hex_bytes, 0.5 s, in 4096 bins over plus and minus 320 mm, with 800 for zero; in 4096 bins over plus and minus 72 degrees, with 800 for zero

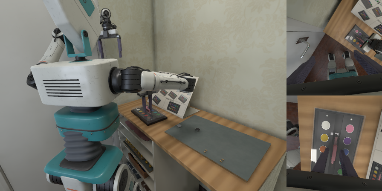R 4 429 909, 0 100 0, 87 0 49, 36. L -228 44 997, 0 100 0, 97 0 -25, 128. Base. Camera 480, -2 33 94, 100 7 0

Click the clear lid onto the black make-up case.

8027D1640800800800B8D800800800800800800000800800800
